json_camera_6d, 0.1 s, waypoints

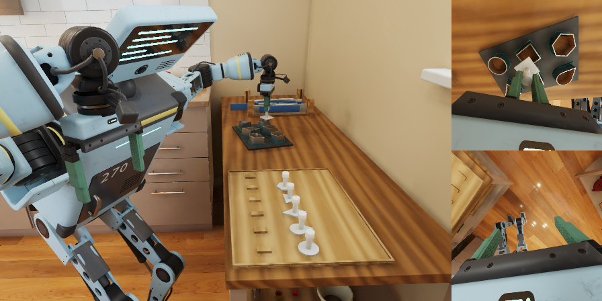R -193 47 533, 2 92 40, -50 36 -79, 110. L 195 -201 1471, 2 91 41, -32 40 -86, 20. Base. Camera 549, -2 -92 -40
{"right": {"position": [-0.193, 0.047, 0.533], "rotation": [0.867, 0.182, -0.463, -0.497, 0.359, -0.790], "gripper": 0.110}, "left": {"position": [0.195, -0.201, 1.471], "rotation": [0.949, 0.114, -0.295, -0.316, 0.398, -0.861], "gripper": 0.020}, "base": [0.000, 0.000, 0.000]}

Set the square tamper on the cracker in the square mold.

{"right": {"position": [-0.193, 0.048, 0.534], "rotation": [0.867, 0.182, -0.463, -0.497, 0.359, -0.790], "gripper": 0.110}, "left": {"position": [0.199, -0.197, 1.471], "rotation": [0.944, 0.120, -0.308, -0.330, 0.398, -0.856], "gripper": 0.011}, "base": [0.001, 0.000, 0.000]}
